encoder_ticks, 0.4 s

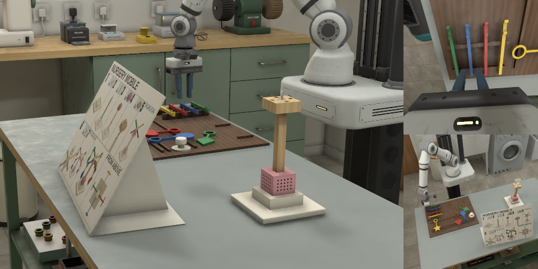R joints 48 36 118 -1 27 -134, 368 -343 871, -1 1 -100, 100 -6 -1, 24. Torso joints 539. Base. Camera 1359 1547 1338, -47 -84 -27, -87 49 1
2594,2459,3387,2041,2355,520,24,539,0,0,2048

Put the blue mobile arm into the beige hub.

2595,2485,3387,2047,2323,514,24,538,0,0,2048
